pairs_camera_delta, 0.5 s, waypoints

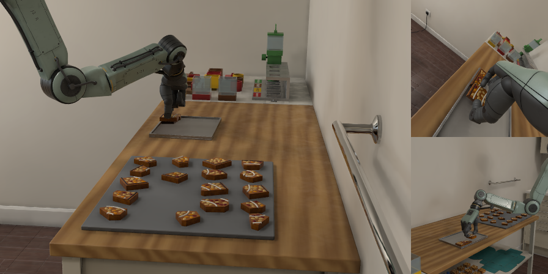R -115 -64 2041, -1 96 26, 5 -26 96, 25, tips 22 26 129, 22 85 131, 8 54 76, -13 52 67. Base. Camera 513, 1 -96 -26

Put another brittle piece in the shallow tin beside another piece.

position x=-1 y=+10 z=+4 grip=-15 thumb thumb_x=+0 thumb_y=+6 thumb_z=-2 index index_x=+1 index_y=-7 index_z=-3 middle middle_x=+0 middle_y=+0 middle_z=+0 ring ring_x=+0 ring_y=+0 ring_z=+0 | base forward=+0 left=+0 turn_left=+0.0
